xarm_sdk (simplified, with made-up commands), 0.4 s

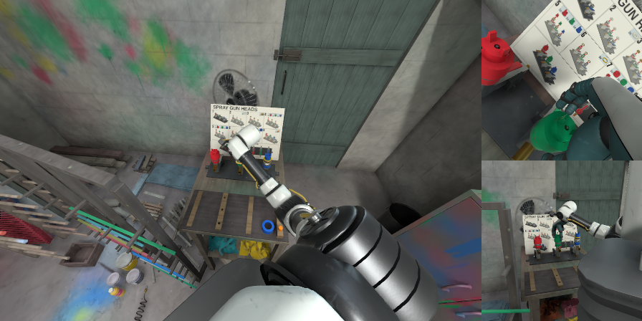R 515 -436 967, 0 0 -100, 87 -49 0, 60, tips 14 9 124, 24 84 125, 6 84 125, -10 41 62, -22 39 56. Base. Head -40 45. Camera 55 -57 1538, 54 -45 -71, -64 -77 0
arm.set_servo_cartesian([515.1, -435.7, 966.7, -179.8, -0.1, 60.9])
arm.set_gripper_position(532)
arm.move_thumb(14.2, 8.8, 124.2)
arm.move_index(24.0, 84.0, 125.4)
arm.move_middle(6.2, 83.8, 125.0)
arm.move_ring(-9.7, 40.9, 61.7)
arm.move_little(-21.7, 39.4, 55.9)
base.move(0.0, 0.0, 0.0)
head.move(-39.7, 45.3)

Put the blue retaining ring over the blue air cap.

arm.set_servo_cartesian([514.5, -436.6, 970.3, -179.8, -0.1, 60.9])
arm.set_gripper_position(522)
arm.move_thumb(14.8, 9.8, 124.3)
arm.move_index(23.9, 83.8, 125.4)
arm.move_middle(6.1, 83.3, 124.9)
arm.move_ring(-9.7, 39.9, 65.8)
arm.move_little(-20.9, 38.8, 59.2)
base.move(-0.1, 0.1, 0.0)
